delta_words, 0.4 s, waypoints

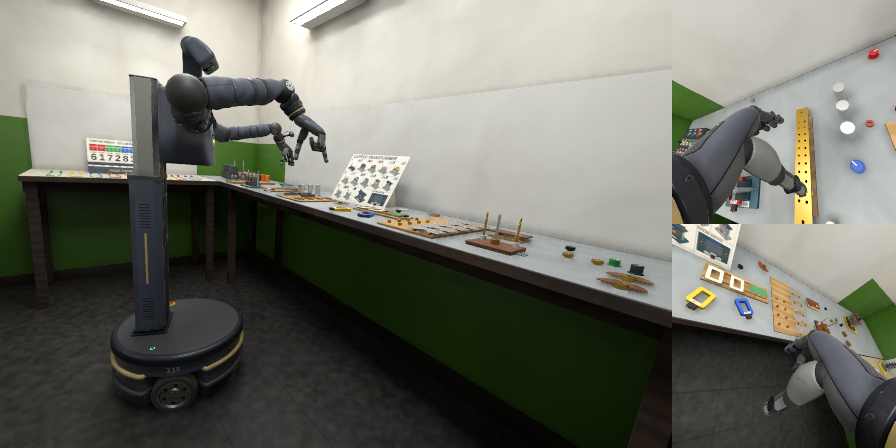R -83 -12 1065, 0 100 0, 98 0 19, 61, tips 15 -6 125, 15 97 126, 6 43 74, -10 41 66, -21 39 60. L -300 29 1940, 2 100 0, -45 1 -89, 96, tips 15 12 123, 21 -105 124, 4 -106 125, -12 -106 122, -27 -100 104. Base. Camera 1025, 2 19 98, 100 -8 0

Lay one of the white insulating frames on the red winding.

R right 0 tipaway 0 open 1t500500500i500503499m500500500r500500500l500500500 L right 132 up 1 near 83 tipnear 1 ccw 9 tipleft 1t500500500i500500500m500500500r500500500l499497498 B500500500
